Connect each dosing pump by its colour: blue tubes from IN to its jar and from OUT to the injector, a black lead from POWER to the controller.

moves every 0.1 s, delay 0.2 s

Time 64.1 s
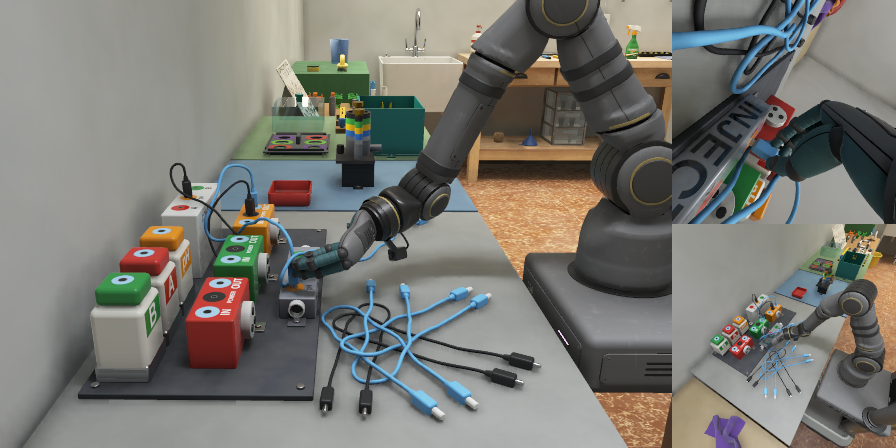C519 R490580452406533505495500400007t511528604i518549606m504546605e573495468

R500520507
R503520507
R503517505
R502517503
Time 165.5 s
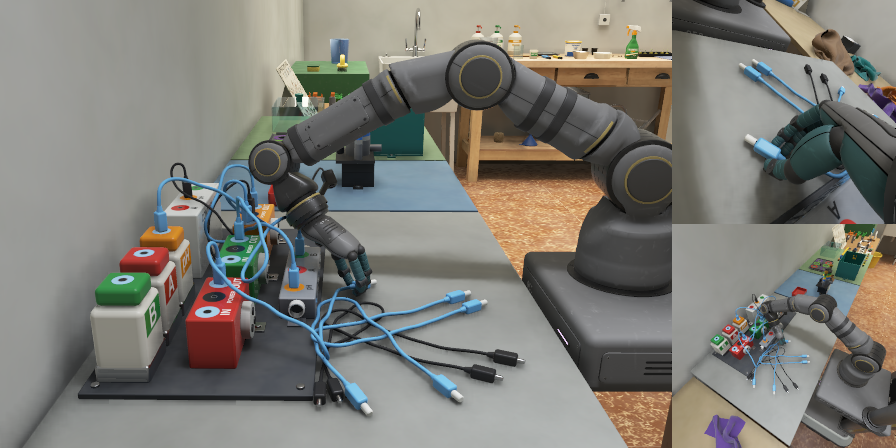C519 R510594469525595518559500420012t513525604i518550606m503550605e550518473

Rm500495500
Rt500505499i499494498m500499499
Rt501513497i499490498m500499499
Rt502518495i499488497m500498498
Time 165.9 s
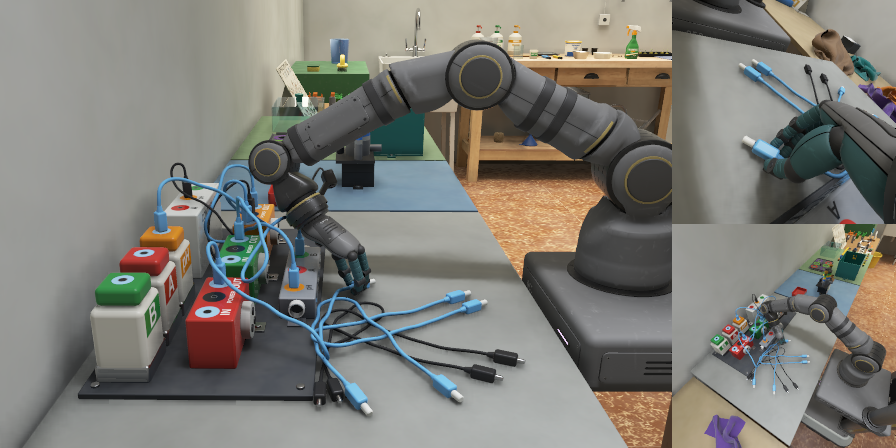C519 R510594469525595518559500420011t513524605i518549605m503545606e550518473

Ri499488496m500496498
Rt502516495i499487495m500495497e500501507
Re501502517
Re502504525
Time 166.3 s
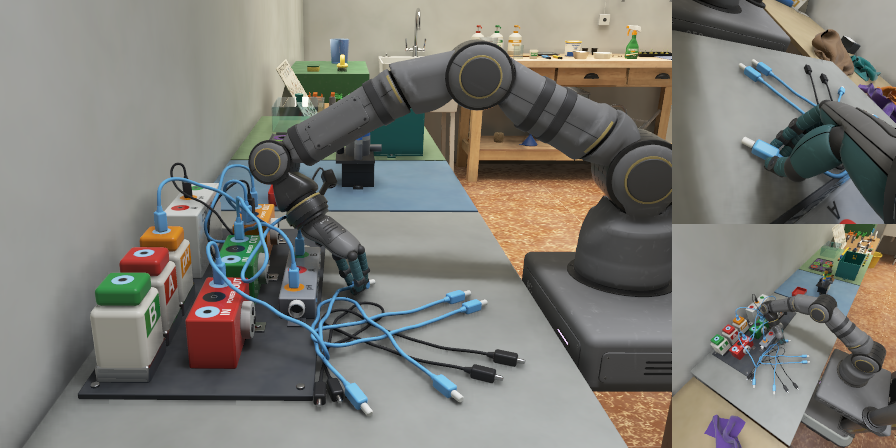C519 R510594469525595518559500420007t513526605i518548606m503546605e550518473

R500500501i499487495e503506530
Re503509531
Re503511531
Re503514531
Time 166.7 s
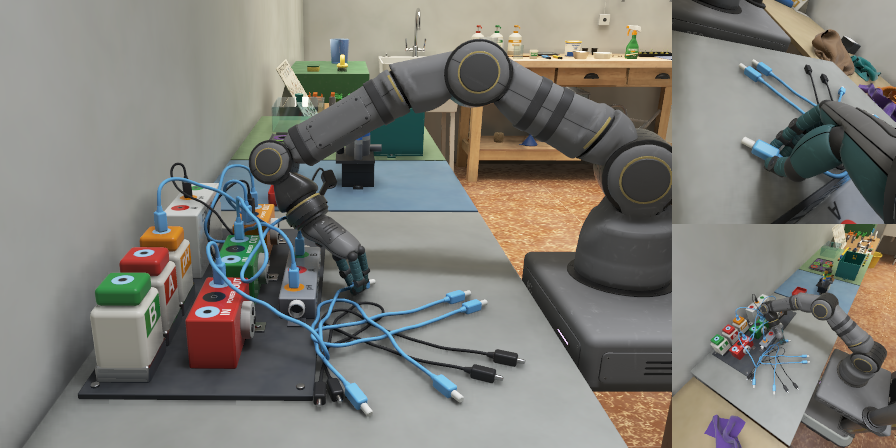C519 R510594469525595519560500420007t513526605i518547606m503545605e551519481

Re503516530
Re503519530
Re502522528
R499498500e503522525
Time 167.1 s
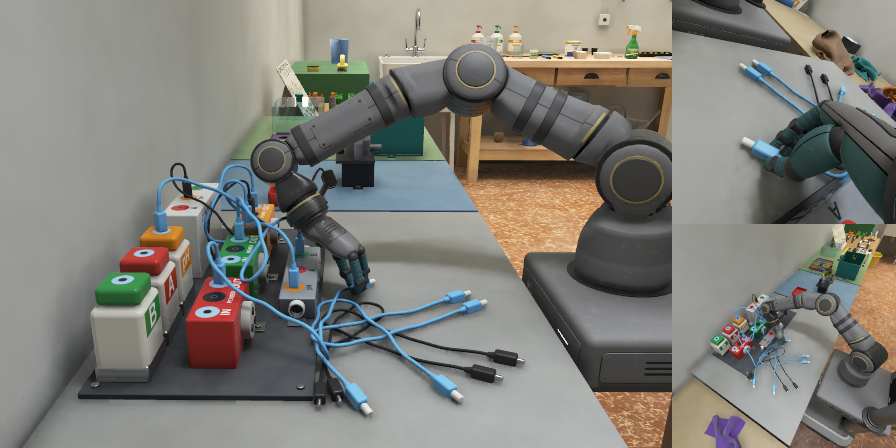C519 R510594469525595519560500420007t513526605i518547606m503545605e552524491

R499490501e503514517
R499481500501501501500
R499473500507503506500
R499470498513504512500
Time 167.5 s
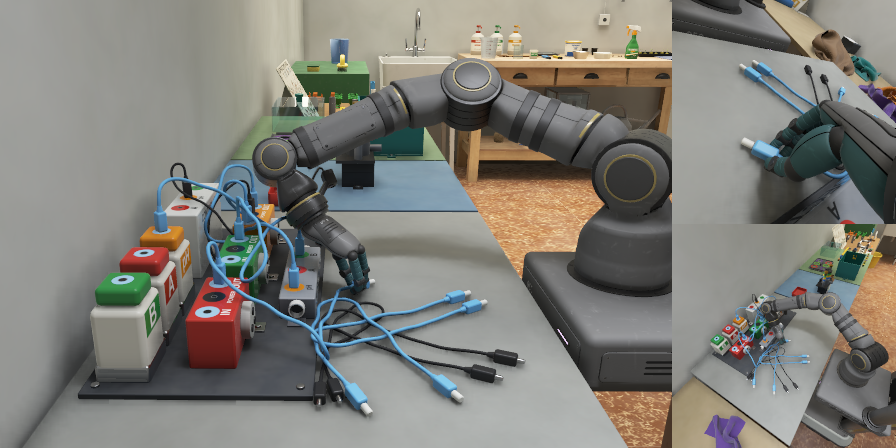C519 R509593469525595519560500420007t513526605i518547606m503545605e553529497

R499472497519505520500
R498475497523504526500
R498478497523501532500
R498480497522499535500
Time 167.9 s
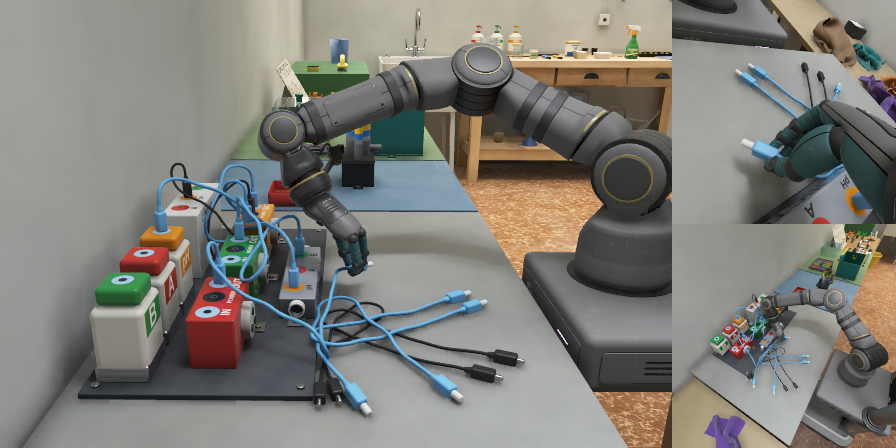C519 R509585469513594531555519419007t512526605i518547606m503545605e559516496

R497481497520497537500
R495482497518498538500e548453478
R493483498514498539500e550458474
R491484498511498541500e552462469
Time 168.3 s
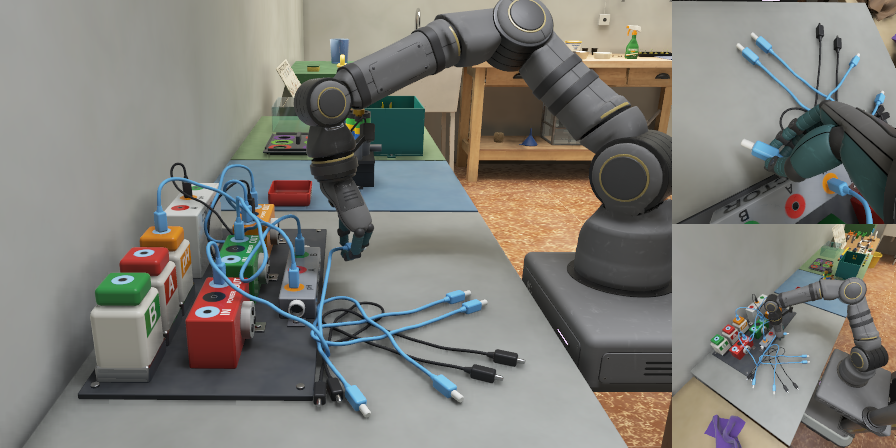C519 R506578468479583552541556428007t512526605i518547606m503545605e573500491

R489484498506497541500e553466461
R488486498502496541500e552472454
R486488499496494540500e546479452
R485490499491493537500
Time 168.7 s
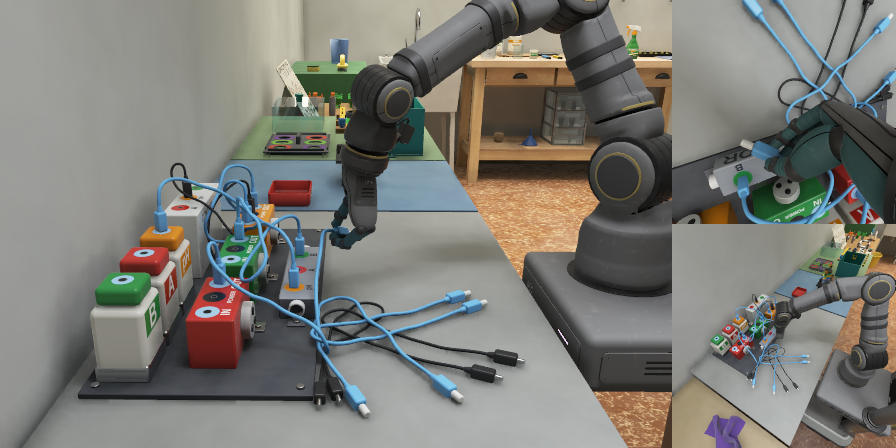C519 R502572468447560560513576436007t512526605i518547606m503545605e589489480

R485493500485492534500
R485494501481492530500e511497492
R485495502477492526500e501503525
R486496502474492523500e495510555
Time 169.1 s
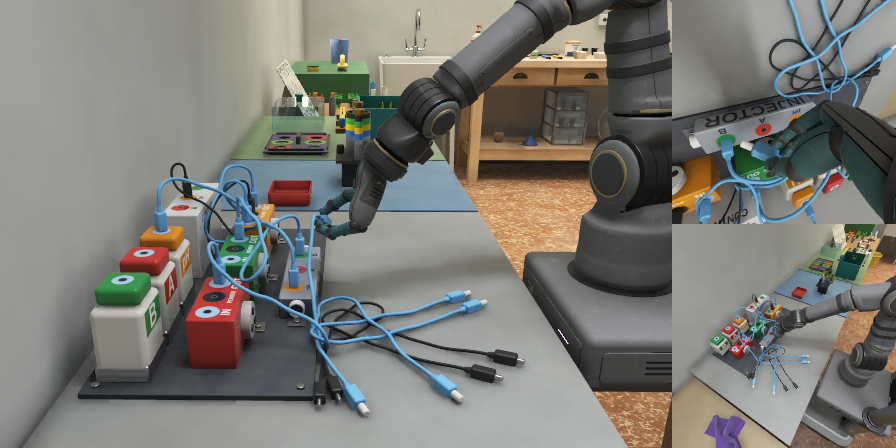C519 R497568467423539551488569429007t512526605i518547606m503546605e598485469

R487498502470492519500e492521582
R489501503467491514500e493537600
R491505503465488509500e497558612
R493508503465486506500e503580612
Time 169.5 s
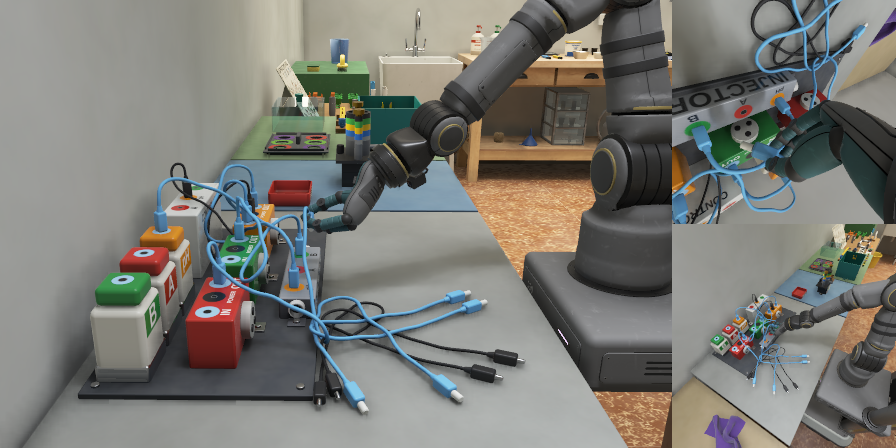C519 R493567467411532534482543412007t511526605i518547606m503546605e596489489

R495512504470486503500e505588594
R496516504477488502500e503575565
R497514503487492501500e500549535
Re499524515
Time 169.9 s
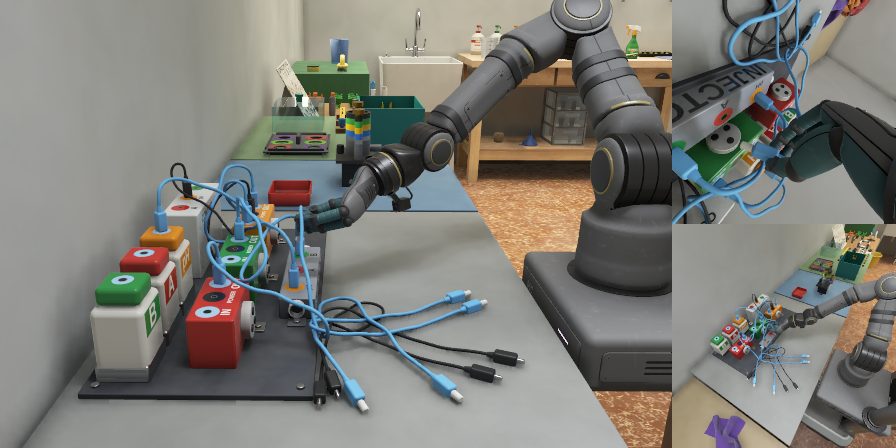C519 R491570467406534509493508401007t511526605i518547606m503546605e597513519

hold
R500501500499499500500
hold
hold
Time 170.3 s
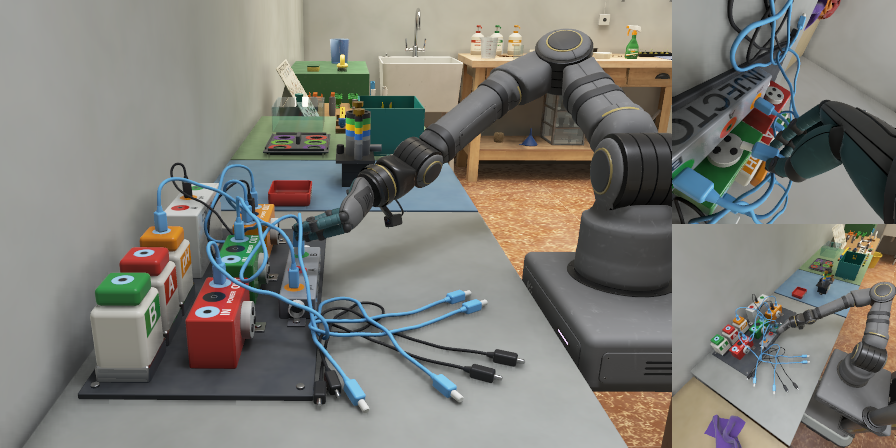C519 R490573467406534501498500400007t511526605i518547606m503546605e596519523

hold
hold
R499502500495500497500
R498505500490500495500
R498507500486500492500
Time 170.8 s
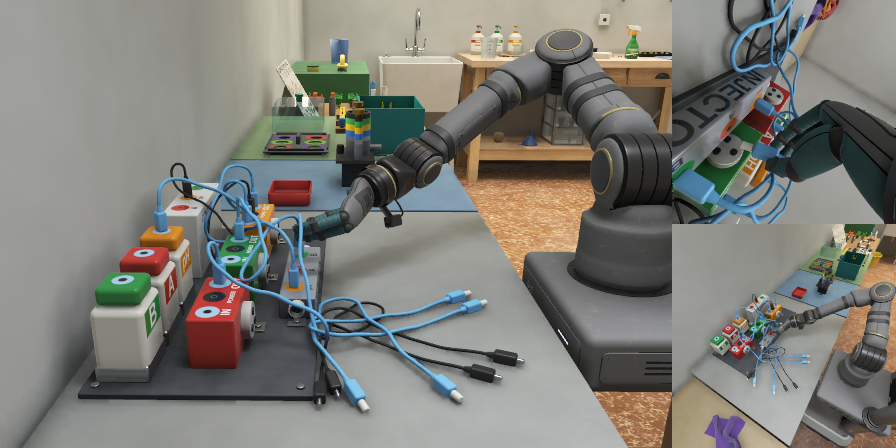C519 R490573467406534501499500400007t511526605i518547606m503546605e596518523

R498508500485499492500
R498508500489500494500
R499509500
R499510500
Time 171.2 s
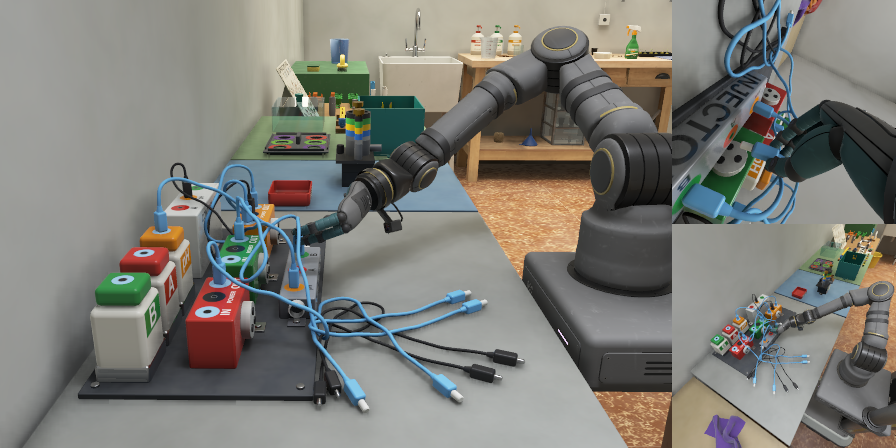C519 R490575467409541496499486401007t511526605i518547606m503546605e593517522

R499511500
R500509500
hold
R501503501
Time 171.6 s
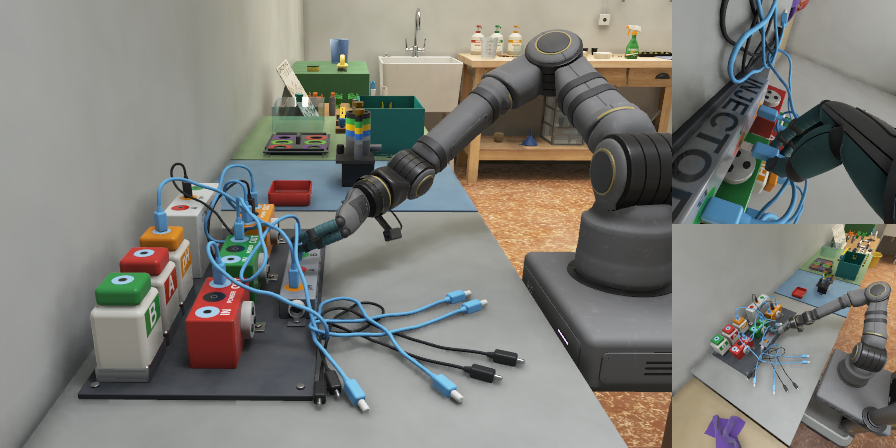C519 R490578467409542494498483402007t511526605i518547606m503546605e592520523

hold
hold
hold
R499505501t504523491i498483493m501492497
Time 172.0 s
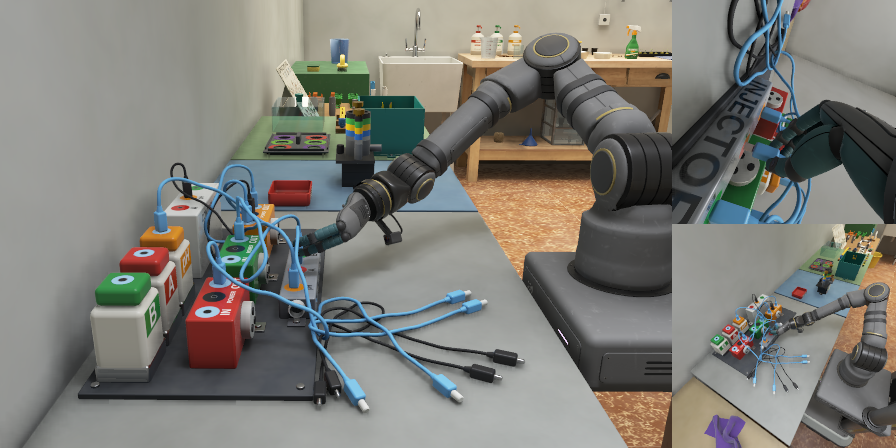C519 R490579467409542494498483402007t511526605i518547606m503546605e592520523

R499509501t505527489i498480491m501491496
R499513502t505528488
R499516503500500499500
R498518504t506528488i497480490m502490495e496513505
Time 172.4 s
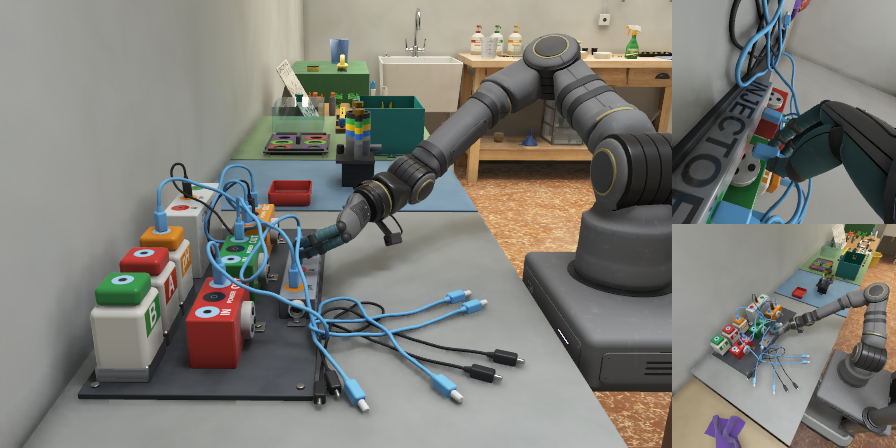C519 R490580467409542494498482402006t510527604i520546606m503546605e592521523

R498519505
R499518506
R501515505
hold
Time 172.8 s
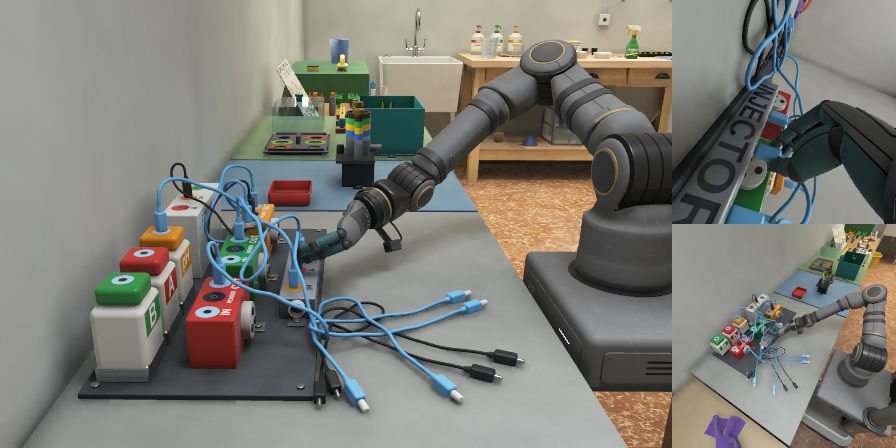C519 R490582467409541493499481402006t508528604i518547606m504547606e591524524

hold
R498501500500500500500
hold
hold
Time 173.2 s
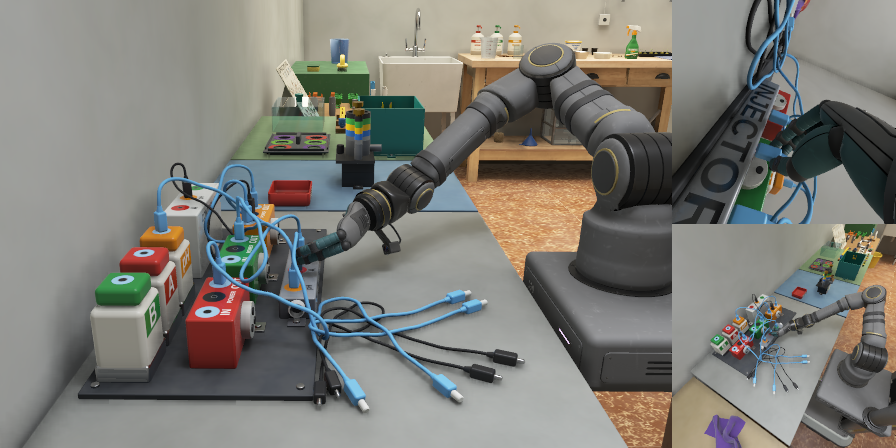C519 R490582467409540493500481402006t508529604i518547606m504548606e591524525

hold
hold
R499502501
R499501501
R499500501
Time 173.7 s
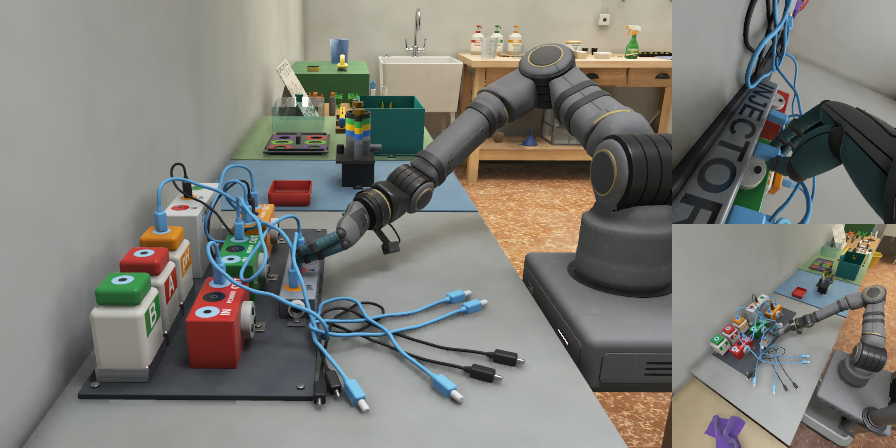C519 R490582467408539492500480402006t509528604i518547606m505547606e591524525

R499499501
R499500501501501498500
R499501501503502496500
R499500501
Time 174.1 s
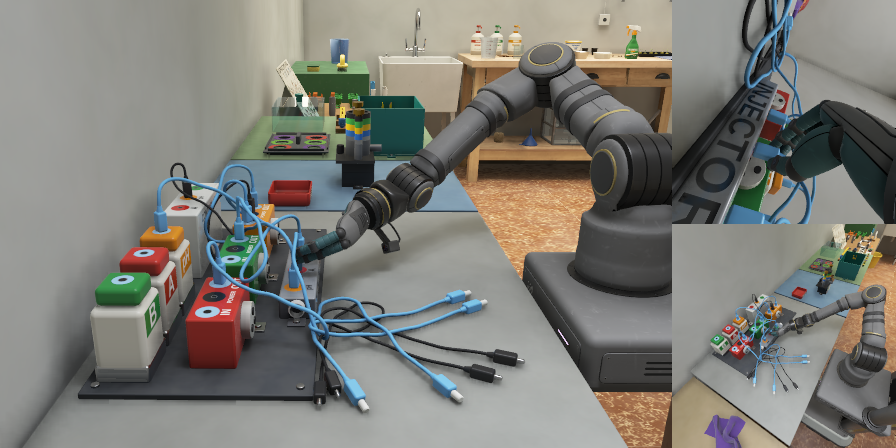C519 R490582467409540493500481402006t510528604i519547606m505547606e591524524

R499497501
R499496501
hold
hold
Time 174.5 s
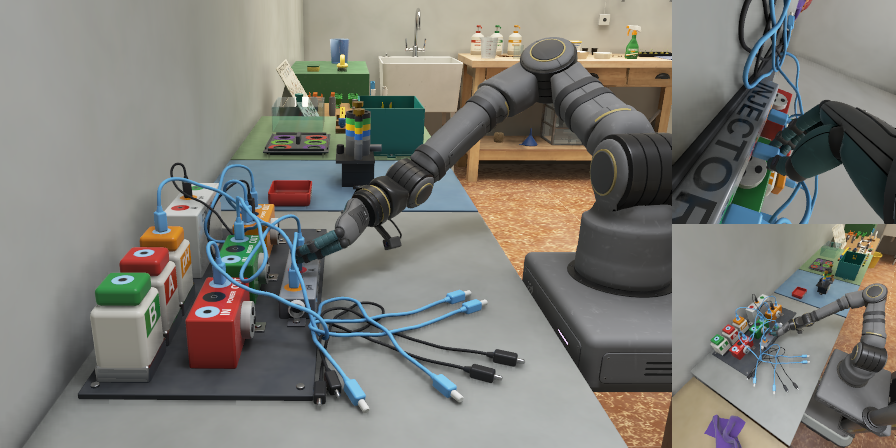C519 R490581467410543495498483401006t511528604i519547606m505547606e591521523

hold
Rt504528488i497478490m499488494
Rt504523490i498482492m499491495
Rt502510496i499495497m499499497
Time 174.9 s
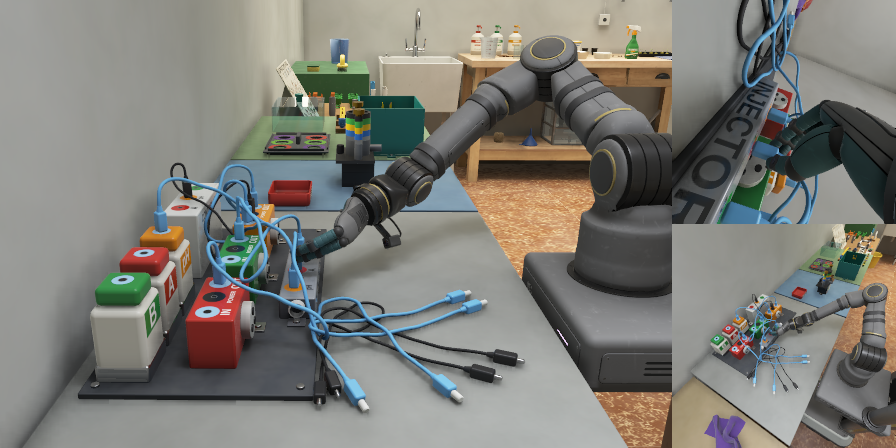C519 R489581467410543495497483401006t512528604i519547606m506547606e591521523

Rt501498500i500507499m498508499
R501498500t501495500i501509499m499510499
Rt500494500i500509499m499511500
Rt500495500m499505500
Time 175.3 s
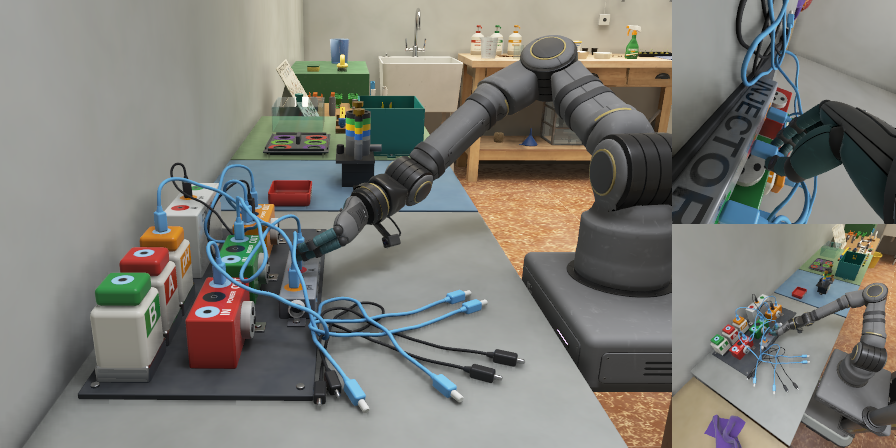C519 R489580467410543495498483401014t513525604i518552605m504552605e592521523

Rt500498500i500502500
hold
Rm500499500
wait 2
R505497500t500497500i500503500m500503500
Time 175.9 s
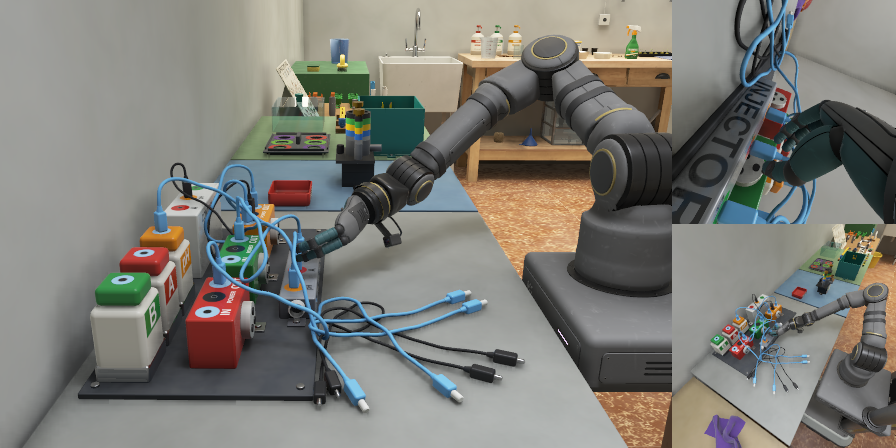C519 R490581467410543495497483401023t513521604i518557605m503557605e592521523

R511493501
R519487501
R525483501500501499500
R525480498496505495500
R522480494493509491500
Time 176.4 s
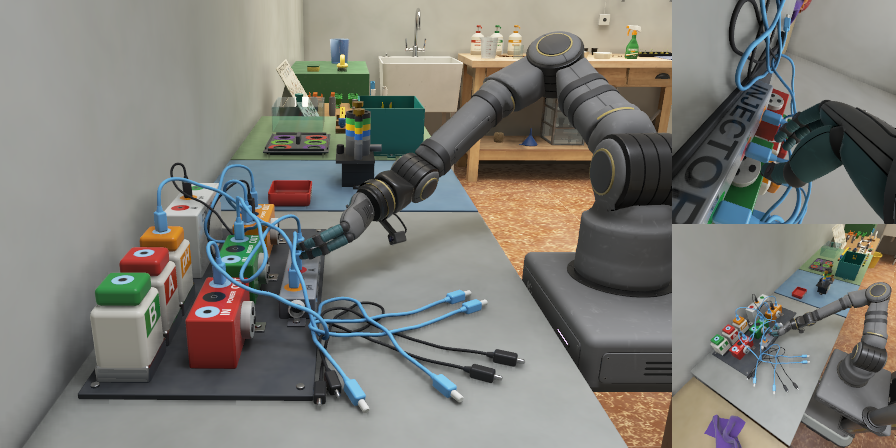C519 R493578467410543495497483401028t513519604i518560605m503560605e597517522

R516484491491512489500
R510489488490513488500
R506493485490513488500
R504495482489514487500
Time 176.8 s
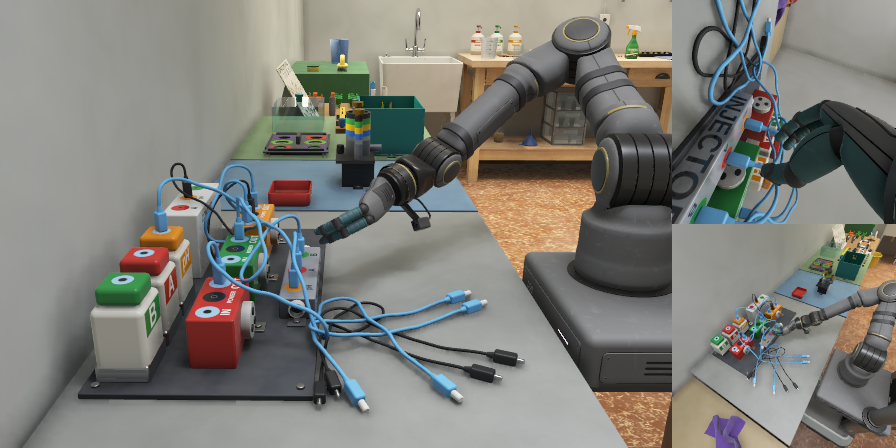C519 R500573466414550500487477404029t513518604i518560605m503560605e604513520

R502496477489515486500
R501496473488517485500
R499496467487518485500
R498497462486519484500
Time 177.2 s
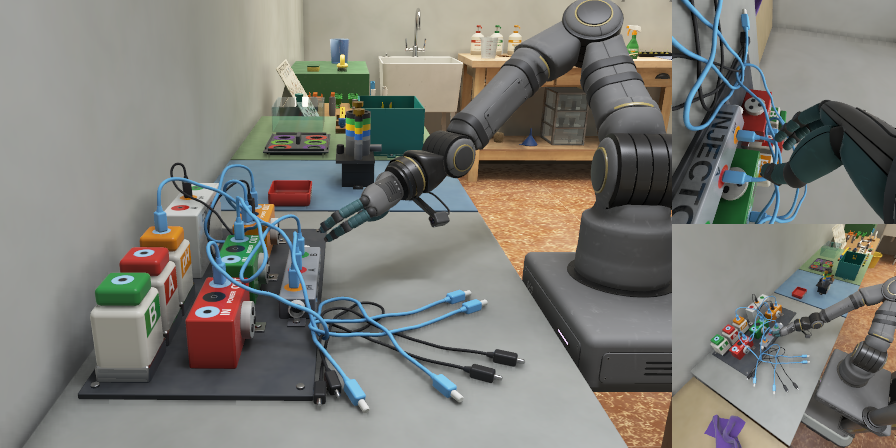C519 R502571460422562506469470410029t513518604i518560605m503560605e601501509

R497499456486520483500
R497500453485520482500
R496501453486520483500
R496501455487518485500
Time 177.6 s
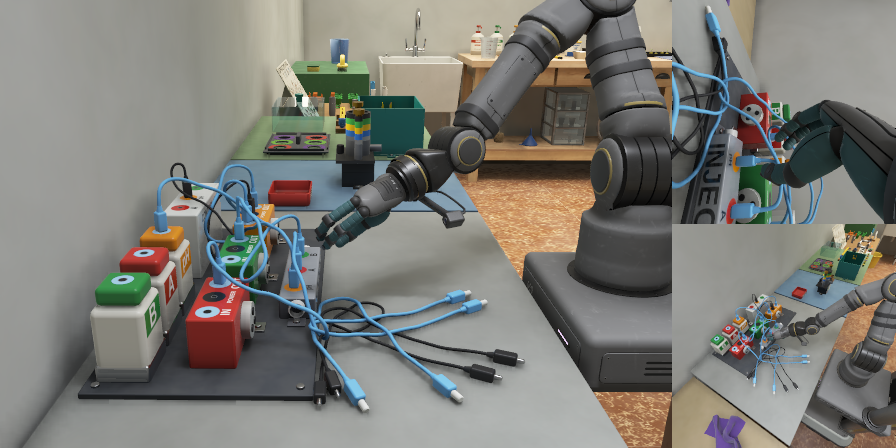C519 R502571449436576510446465423029t513518604i518560605m503560605e596489488

R496500460488516487500
R496499465489514489500
R497499469491512490500
R497501471492510491500
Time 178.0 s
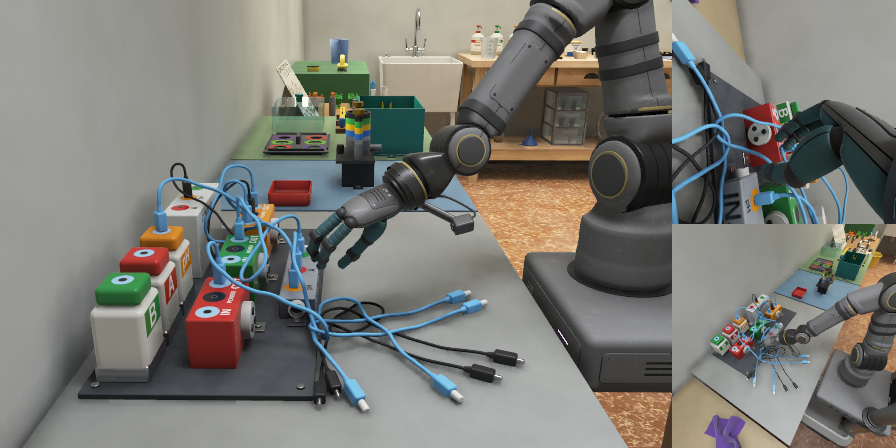C519 R501572435452587510427467440029t513518604i518560605m503560605e594486472

R498502473492510491500
R497503474492510491500
R497504474491511490500
R497505473491512489500
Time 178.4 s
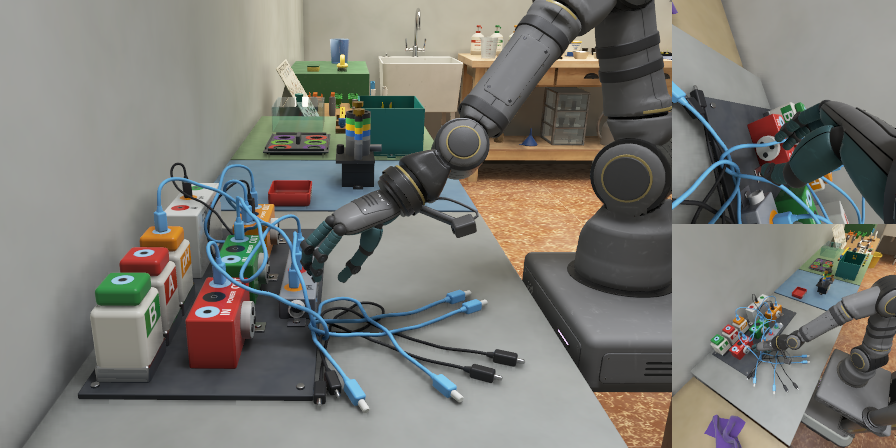C519 R500572426462592507418469452029t513518604i518560605m503560605e590487469

R496507470489514487500
R496509468487517485500
R496512468485521481500e464515500
R496516469483524479500
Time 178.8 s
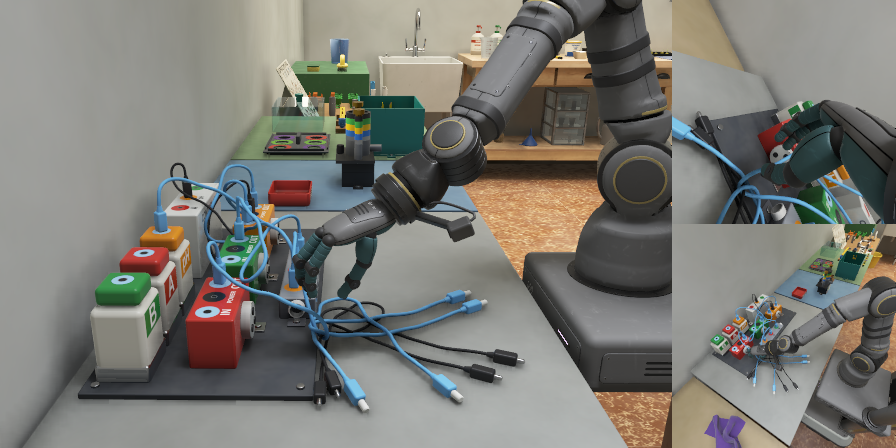C519 R500574417473596502409475466029t513518604i518560605m503560605e584489467

R497521475483523479500
R498523482485520482500
R499518490490513488500
R499511495494507493500
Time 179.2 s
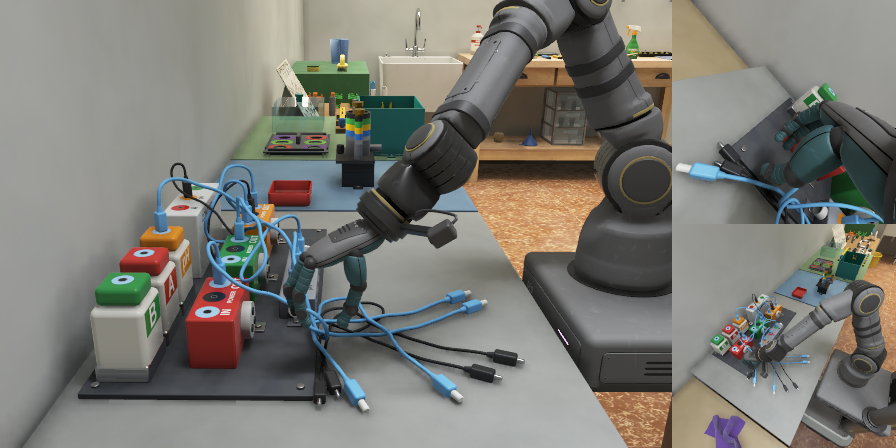C519 R499579407493599489401492492029t513518604i518560605m503560605e572495467

hold
hold
hold
hold
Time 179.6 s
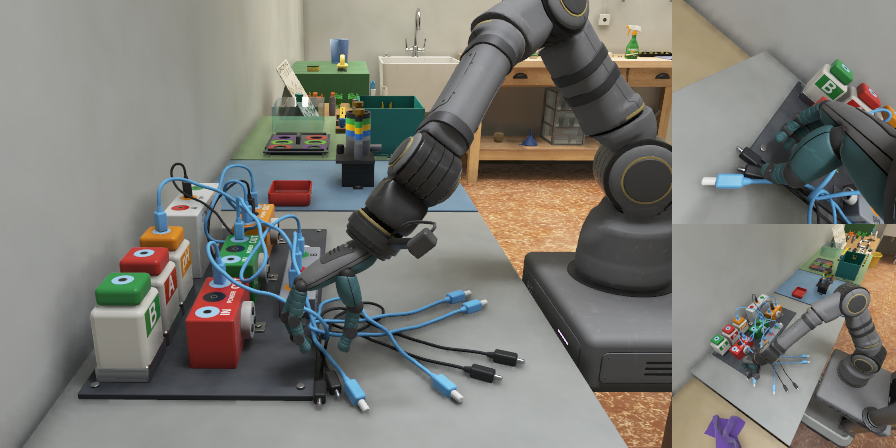C519 R499583405500598483400500501029t513518604i518560605m503560605e569497467

hold
R500499501
R500499502
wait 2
R500499501
hold
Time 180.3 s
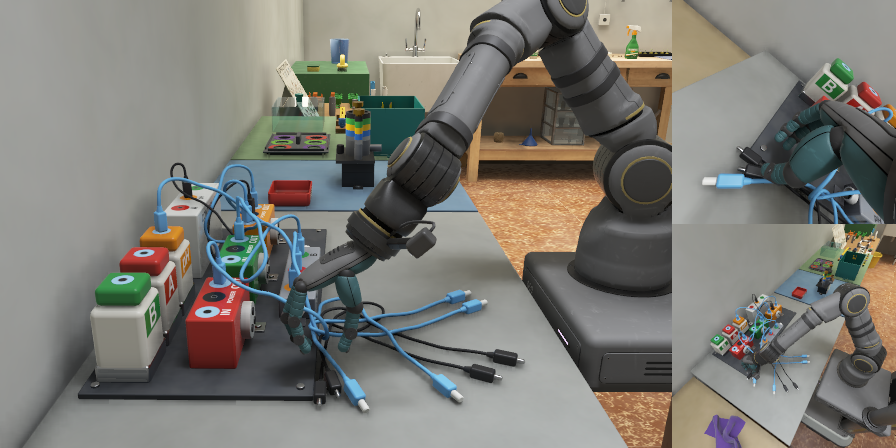C519 R499583405500598482400500501029t513518604i518560605m503560605e569497468

hold
R500501499502500500500t500506500i500495500m500496500
R499503497504500500500
R499505495506500500500m500496500
R499505495506500500500t500505500i500495500m500495500
R499505495506500500500i500495500
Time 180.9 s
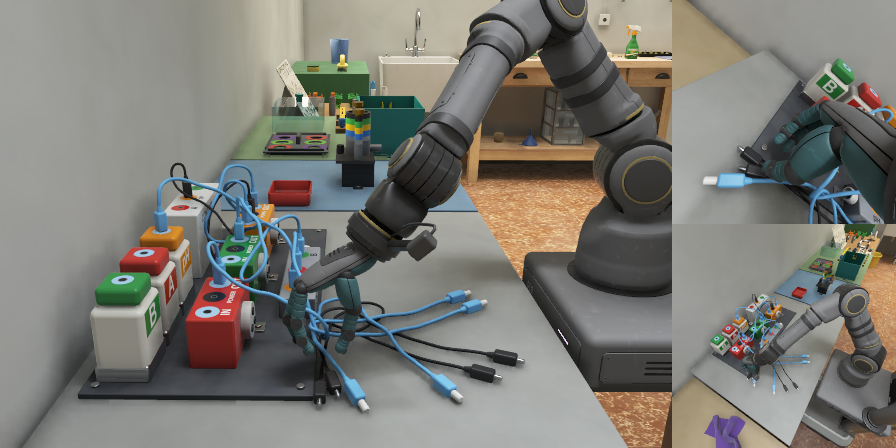C519 R499584405500599486400500501020t513524604i518555605m503556605e568498466

R499505495506500500500t500504500i500495500m500495500
R499505495507500500500t500504500i500495500m500495500
R500506495507500500500t500504500i500495500m500495500
R499505495507499500500t500504500i500495500m500495500
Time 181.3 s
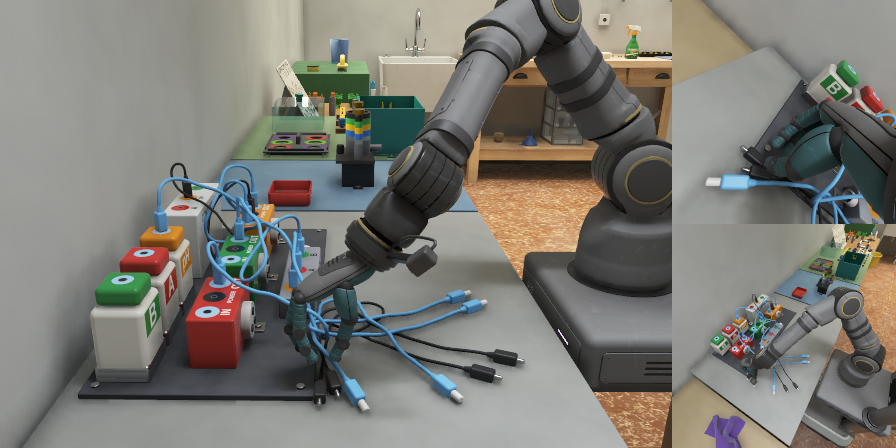C519 R499585403500600492400500501010t513528605i518550605m503551605e566499464

R499506495506499500500t500505500i500494500m500495500
R499509497t500505500i500494500m500495500
R500512498502500500500t500505500m500495500
R500514500t500502499i499497499m500499500
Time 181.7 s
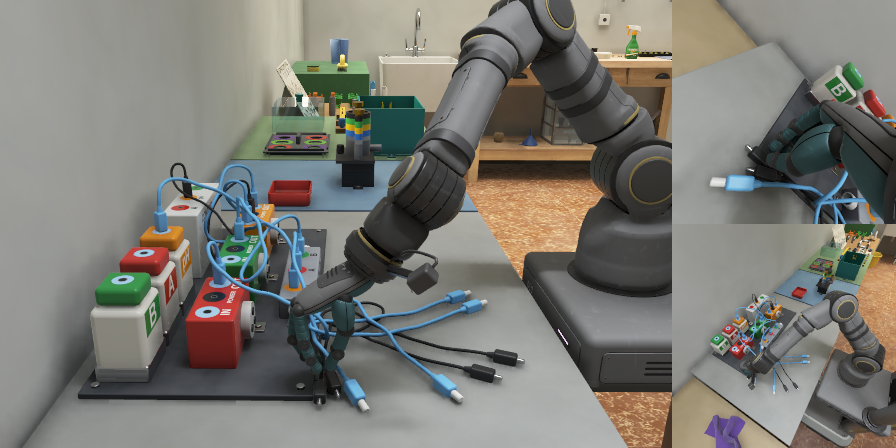C519 R498587402500600499400500500000t513533605i518544606m503545605e563502461

R500513501t501511496i499491497m500496498
Rt501513495i499492497m500496498
R500505500t501506499i500498499m500498500
R500501493
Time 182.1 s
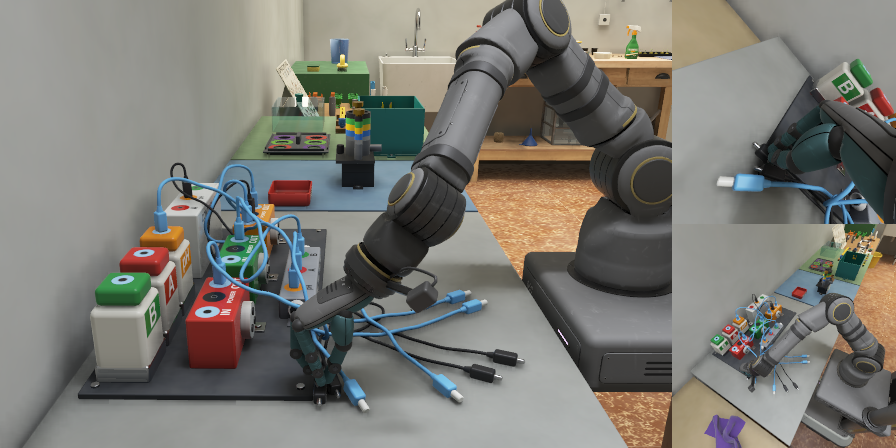C519 R498591401500600500400500500000t512535604i518541605m503541604e562503460

R500500486t501503499i499499499
R500500480t501503499i500501500
R500500477
R500500477i501500500
